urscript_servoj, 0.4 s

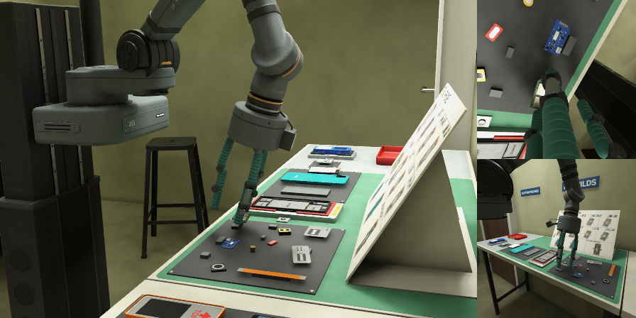R joints 11 6 39 121 -19 44 1, 431 -121 46, -31 1 -95, -37 -92 11, 58. Torso joints 807. Base. Camera 781 -1026 358, -34 91 -22, 94 34 -3
servoj([0.1949, 0.0972, 0.6734, 2.1112, -0.3334, 0.7687, 0.0217])
rq_move(140)
set_torso([0.807])
set_base([0.000, 0.000, 0.0000])

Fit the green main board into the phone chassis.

servoj([0.1029, 0.0797, 0.6111, 2.1383, -0.2354, 0.6819, 0.1320])
rq_move(145)
